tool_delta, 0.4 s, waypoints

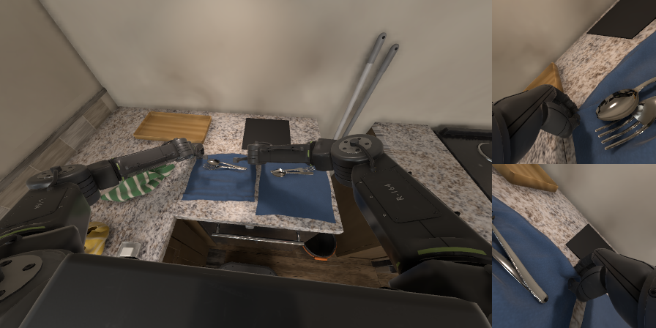R 27 618 461, 0 100 2, 1 -2 100, 0, tips 14 41 99, 17 50 104, 3 50 103, -10 51 102, -23 53 92. L -213 618 479, 0 100 2, -5 2 -100, 0, tips 14 -41 98, 17 -51 104, 4 -50 103, -10 -51 102, -23 -52 92. Base. Head 6 54. Camera 1543, 0 81 58, 100 0 0

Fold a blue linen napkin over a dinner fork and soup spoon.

R500502505499500500505t499491504i500500501m500502502r500499500l500498500 L500499505501500500500t499504503i500504500m500501500r500503500l500504500 B500500500 E499500
